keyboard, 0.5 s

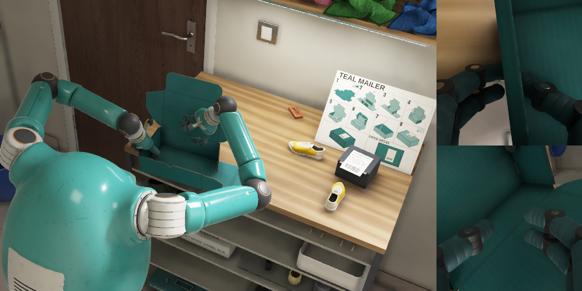R -24 1242 1542, -46 79 40, -52 -60 60, 28, tips 0 -23 145, 12 22 146, -12 22 147. L -169 1355 1564, 22 87 44, 86 4 -51, 10, tips 0 16 141, 12 -11 145, -12 -12 145. Base. Camera 2261, 4 64 77, 100 -6 0

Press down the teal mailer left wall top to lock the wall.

R> a51 r4 w36 i17 q4 j12 L> x2 thumb 0 1 1
